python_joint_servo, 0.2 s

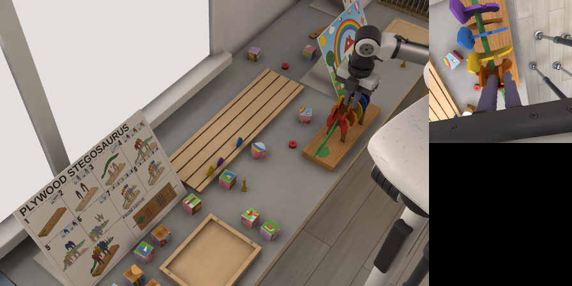R joints 97 103 -67 132 115 -98 114, 527 -151 182, 0 0 -100, -96 -26 0, 12. Torso joints 529. Base. Camera -103 800 1232, 53 -38 -75, -59 -81 -1
arm.servo_j([1.685, 1.791, -1.173, 2.295, 2.001, -1.712, 1.990])
arm.gripper.move(0.012)
torso.move(0.529)
base.move(0.000, 0.000, 0.000)

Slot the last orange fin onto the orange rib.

arm.gripper.move(0.018)
